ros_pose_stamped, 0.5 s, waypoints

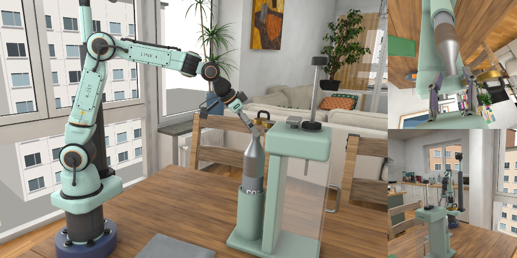R 398 260 353, 52 33 -78, -54 84 0, 43. Camera 606 -471 551, -46 85 -26, 88 48 1
pose: {position: {x: 0.3984, y: 0.2600, z: 0.3525}, orientation: {x: -0.264, y: 0.907, z: 0.091, w: 0.315}}
gripper: {position: 0.0425}

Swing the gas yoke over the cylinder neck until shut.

pose: {position: {x: 0.3845, y: 0.2691, z: 0.4030}, orientation: {x: -0.137, y: 0.942, z: 0.121, w: 0.282}}
gripper: {position: 0.0395}
